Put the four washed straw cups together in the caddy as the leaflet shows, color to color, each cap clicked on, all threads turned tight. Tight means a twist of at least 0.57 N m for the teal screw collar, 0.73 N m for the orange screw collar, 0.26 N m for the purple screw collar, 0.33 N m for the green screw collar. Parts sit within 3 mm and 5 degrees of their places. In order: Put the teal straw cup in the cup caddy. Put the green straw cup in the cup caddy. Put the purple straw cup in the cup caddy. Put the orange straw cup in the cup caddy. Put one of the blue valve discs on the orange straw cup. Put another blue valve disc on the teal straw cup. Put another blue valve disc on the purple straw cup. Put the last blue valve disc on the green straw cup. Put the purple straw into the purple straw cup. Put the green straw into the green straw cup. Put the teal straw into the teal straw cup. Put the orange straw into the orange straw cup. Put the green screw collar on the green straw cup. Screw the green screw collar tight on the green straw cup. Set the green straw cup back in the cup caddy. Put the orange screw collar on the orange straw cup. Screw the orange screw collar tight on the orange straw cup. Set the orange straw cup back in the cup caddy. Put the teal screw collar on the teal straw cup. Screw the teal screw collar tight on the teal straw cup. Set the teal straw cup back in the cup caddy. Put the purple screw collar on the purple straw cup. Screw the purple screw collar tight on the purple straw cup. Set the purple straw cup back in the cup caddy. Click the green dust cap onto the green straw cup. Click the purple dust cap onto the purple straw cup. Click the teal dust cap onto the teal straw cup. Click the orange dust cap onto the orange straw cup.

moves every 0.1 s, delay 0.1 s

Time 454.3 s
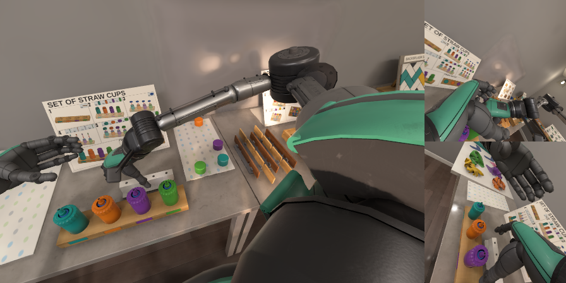C543 R439606326500600501402500522096t515489623i523602625m506605626r490540569l479539560e542538347 L420569314599506513513498401082t515502624i521405625m504405625r488404622l473407608e398578203 E456542

R522503521t500512500m500488500
R530511528t500505500i500499499m500494500
R534517534t500504500i500496500m500495500
R536522536t500505500i500498500m500499500
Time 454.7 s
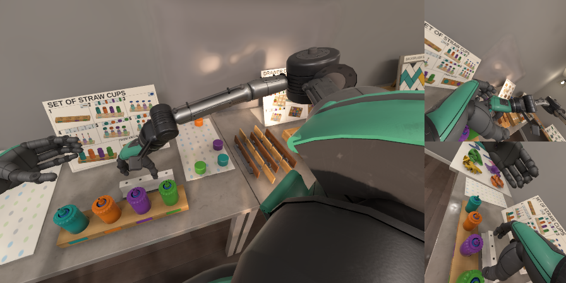C543 R448607334500600501402500522073t515503624i524592625m506591625r490540566l478539560e553538345 L420569314599506513513498401082t515502624i521405625m504405625r488404622l473407608e398578203 E456542

R536524535t500511500i500496500m500496500r500500498l500500498
R535524534t500502500i500499500m500499500r500499500l501500500
R535525534t500497500r500500501e520500491
R535526535500500499500r500500501l500500501
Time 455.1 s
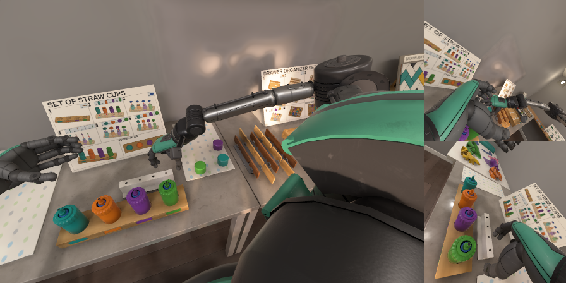C543 R465618352500600501402500521063t515510624i524588625m506588625r490540565l479539559e569540339 L420569314599506513513498401082t515502624i521404625m504405625r488404622l473407608e397578203 E456542

R534526535
R533525532
R529522528500500500500
R523518523
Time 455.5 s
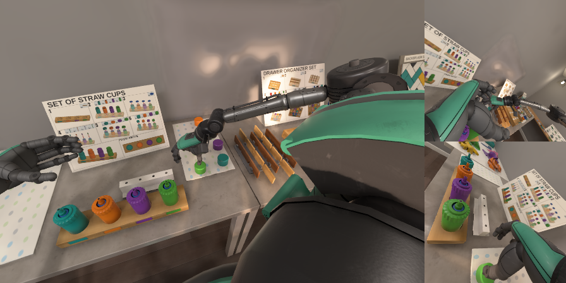C543 R480629366500600500402500522068t515506624i524588625m506588625r490540566l478539559e573541337 L420569314599506513513498401082t515502624i521405625m504405625r488404622l473407608e397578203 E456542

R516513516
R509507509
R504503503
hold
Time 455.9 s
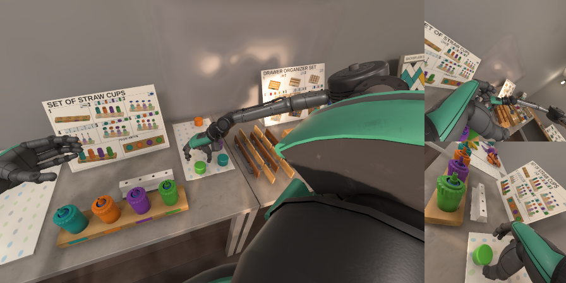C543 R486634372500600500402500522068t515506624i524588625m506588625r490540566l478539559e573542336 L420569314599506513513498401082t515502624i521405625m504405625r488404622l473407608e397578203 E456542

hold
hold
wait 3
R501505499t500501500
R501512498t501507500i500497500m500497500r500500499
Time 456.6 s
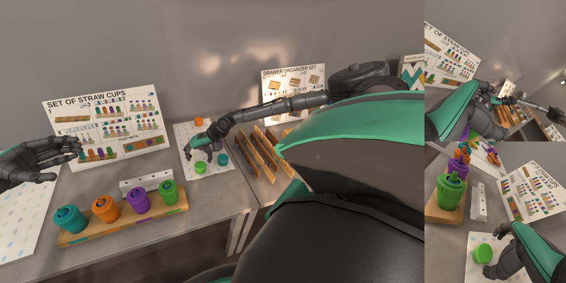C543 R486634372500600500402500522068t515506624i524588625m506588625r490540566l478539559e573542336 L420569314599506513513498401082t515502624i521404625m504405625r488404622l473407608e397578203 E456542

R501519498t500502500i500498500m500498500r499500500
R501521499t500505500i500498500m500497500r500500499
R501518500t500499500i500499500m500499500r500500501
R500513500
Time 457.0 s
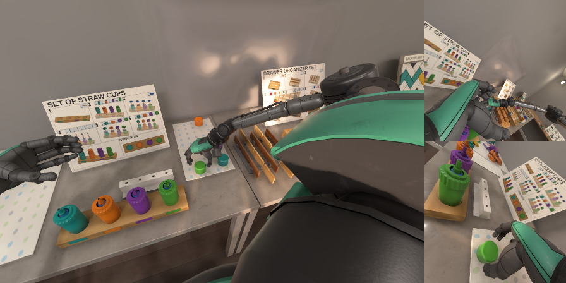C543 R487643371500600500402500521061t515510624i524586625m506586625r490540566l478539559e570545338 L420569314599506513513498401082t515502624i521405625m504405625r488404622l473407608e397578203 E456542

R500506499
hold
R501500500
hold
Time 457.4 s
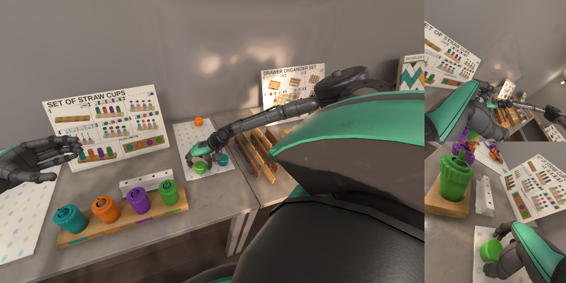C543 R487645371500600500402500521062t515509624i523586625m506586625r490540567l478539559e569545338 L420569314599506513513498401082t515502624i521405625m504405625r488404622l473407608e397578203 E456542

hold
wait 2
Rt500505500i500495500m500495500
hold
Ri500495500m500495500
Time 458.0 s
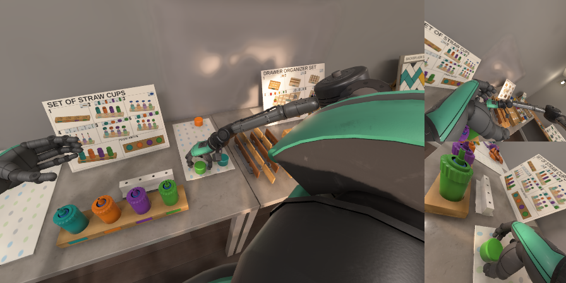C543 R487645371500600500402500522060t515510624i523585626m506585625r490540567l478539559e569545338 L420569314599506513513498401082t515502624i521405625m504405625r488404622l473407608e397578203 E456542

Rt500504500i500495500m500495500
Rt500504500i500495500m500495500
Rt500504500i500495500m500495500
Rt500504500i500495500m500495500
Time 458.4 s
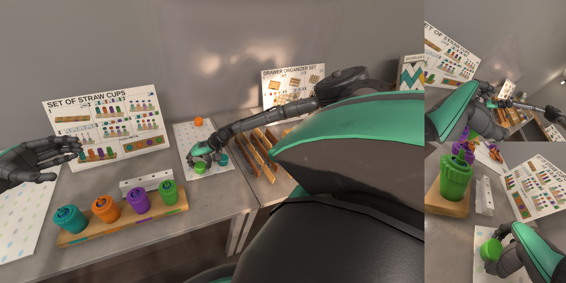C543 R487645371500600500402500521048t515515624i523578626m506578625r490540567l478539559e569545338 L420569314599506513513498401082t515502624i521405625m504405625r488404622l473407608e397578203 E456542

Rt500499500i500500499m500495500
Rt501512498i500494499m500495499r500500498l501500499
Rt502527494i499488498m500490497r500500497l501500497
Rt503538489i498483497m500485495
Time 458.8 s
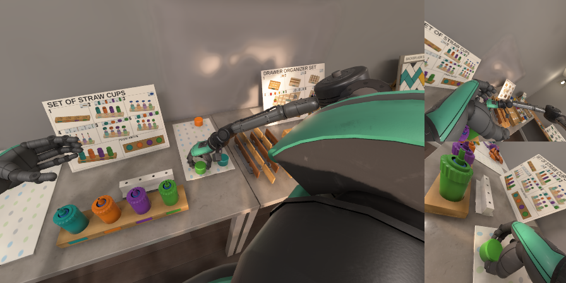C543 R487645371500600500402500522044t515516624i524575625m506574626r490540566l479539559e569545338 L420569314599506513513498401082t515502624i521405625m504405625r488404622l473407608e397578203 E456542

Rt503535489i498483496m500485494r500500497
Rt503536489i498480496m500482494r500500497l500500498
Ri498480495l501500498
Rr500500497l501501498
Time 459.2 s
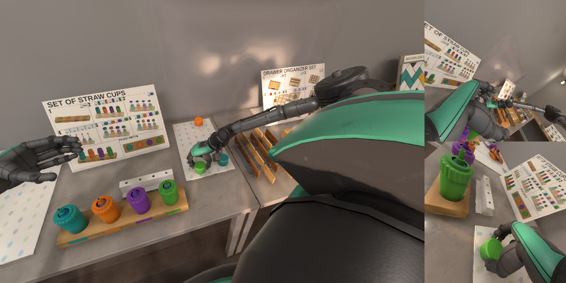C543 R487645371500600500402500522042t516518624i524575625m506574625r490540562l479540556e569545338 L420569314599506513513498401082t515502624i521405625m504405625r488404622l473407608e397578203 E456542

Rr500500497l500501498
hold
R500496500r500501497l500500498
R500490500
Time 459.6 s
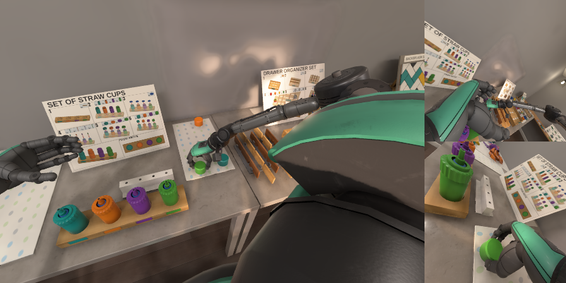C543 R487645371500600500402500521042t515518624i525575625m506574625r490540559l479541553e570545338 L420569314599506513513498401082t515502624i521405625m504405625r488404622l473407608e397578203 E456542

R498481498l500501498
R496472494
R492464488r500501499
R487460481
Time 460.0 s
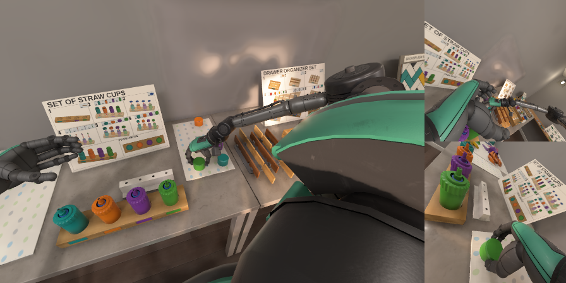C543 R485633369500600500402500522042t515518624i525575625m506574625r490541557l478541551e574542336 L420569314599506513513498401082t515502624i521405625m504405625r488404622l473407608e397578203 E456542

R483460475
R481462471r499502499
R479465468
R478467466e496493504
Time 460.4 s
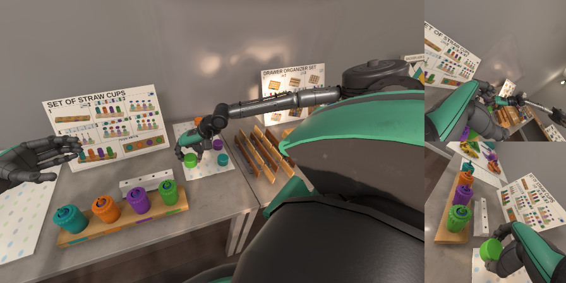C543 R478619358500600501402500522042t515518624i525575625m506574625r490542556l478542551e577540334 L420569314599506513513498401082t515502624i521404625m504405625r488404622l473407608e397578203 E456542

R477470465
R476473464499500500500
R477481464
R479490468
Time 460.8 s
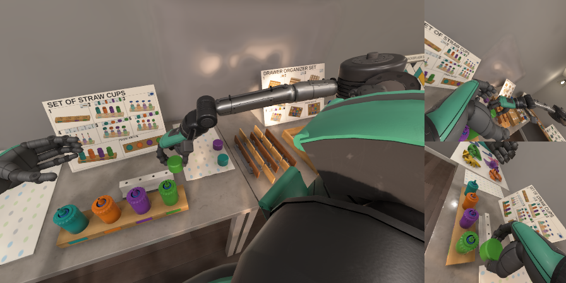C543 R467606341500600500402500522042t515518624i525575625m506574625r490543556l478542551e573537337 L420569314599506513513498401082t515502624i521404625m504405625r488404622l473407608e397578203 E456542

R484500476
R491508486
R497509494
R500505498
